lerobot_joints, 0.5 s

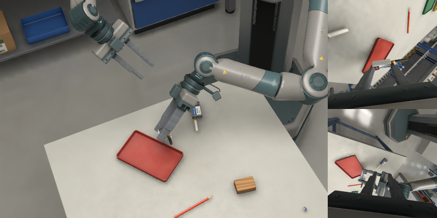R joints 113 32 -114 73 -31 74 144, 674 -113 222, -18 59 -79, -86 29 41, 40. L joints 68 21 -68 99 30 -74 11, 783 -3 85, 74 -24 -62, 63 56 53, 59. Torso joints 633. Camera 1547 571 1524, -48 -34 -81, -50 86 -7
{"right_j1.pos": 113.3, "right_j2.pos": 31.6, "right_j3.pos": -114.3, "right_j4.pos": 73.0, "right_j5.pos": -30.9, "right_j6.pos": 74.4, "right_j7.pos": 144.5, "right_grip.pos": 32, "left_j1.pos": 68.4, "left_j2.pos": 20.5, "left_j3.pos": -68.4, "left_j4.pos": 99.2, "left_j5.pos": 30.1, "left_j6.pos": -74.3, "left_j7.pos": 10.9, "left_grip.pos": 46, "t1.pos": 632.6}

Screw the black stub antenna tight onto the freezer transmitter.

{"right_j1.pos": 113.3, "right_j2.pos": 31.6, "right_j3.pos": -114.3, "right_j4.pos": 73.0, "right_j5.pos": -30.8, "right_j6.pos": 74.4, "right_j7.pos": 144.5, "right_grip.pos": 32, "left_j1.pos": 65.6, "left_j2.pos": 15.6, "left_j3.pos": -60.5, "left_j4.pos": 88.5, "left_j5.pos": 35.0, "left_j6.pos": -69.2, "left_j7.pos": 21.9, "left_grip.pos": 38, "t1.pos": 632.5}
